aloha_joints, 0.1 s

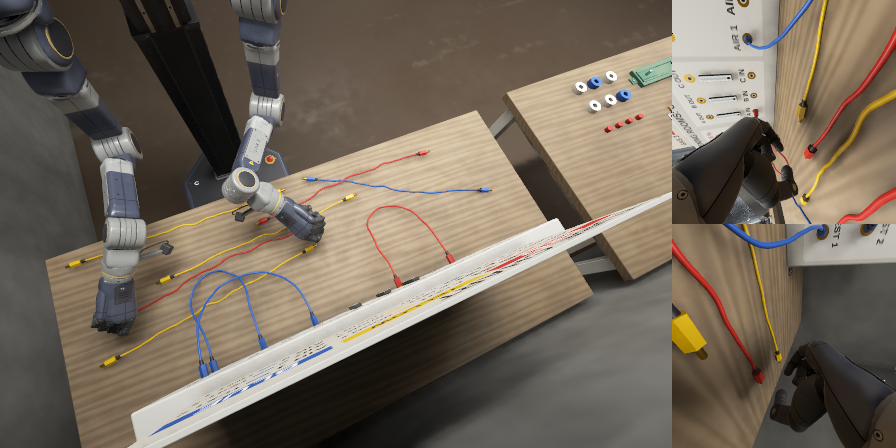R joints 17 11 -18 95 -37 -61 -16, 527 -358 49, 6 -76 -64, 100 8 0, 12, tips 18 27 106, 18 66 108, 6 43 74, -10 41 66, -21 39 60. L joints -33 16 4 89 -59 -89 9, 482 193 49, -7 76 -64, -100 -8 0, 13, tips 18 -27 106, 17 -66 107, 6 -44 74, -10 -40 66, -21 -39 60. Torso joints 573. Base. Camera 718 65 868, -24 20 -95, 39 92 9
[-0.577, 0.272, 0.063, 1.555, -1.021, -1.551, 0.157, 0.13, 0.018, -0.027, 0.106, 0.017, -0.066, 0.107, 0.006, -0.044, 0.074, -0.010, -0.040, 0.066, -0.021, -0.039, 0.060, 0.303, 0.195, -0.316, 1.655, -0.651, -1.071, -0.274, 0.13, 0.018, 0.027, 0.106, 0.018, 0.066, 0.108, 0.006, 0.043, 0.074, -0.010, 0.041, 0.066, -0.021, 0.039, 0.060, 0.573, 0.000, 0.000, 0.000]

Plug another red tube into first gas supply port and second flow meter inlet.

[-0.575, 0.265, 0.062, 1.555, -1.012, -1.539, 0.146, 0.12, 0.018, -0.027, 0.106, 0.017, -0.066, 0.107, 0.006, -0.044, 0.074, -0.010, -0.041, 0.065, -0.021, -0.039, 0.060, 0.303, 0.197, -0.316, 1.645, -0.648, -1.071, -0.282, 0.13, 0.018, 0.027, 0.106, 0.018, 0.066, 0.108, 0.006, 0.044, 0.074, -0.010, 0.041, 0.065, -0.021, 0.039, 0.059, 0.573, 0.000, 0.000, 0.000]
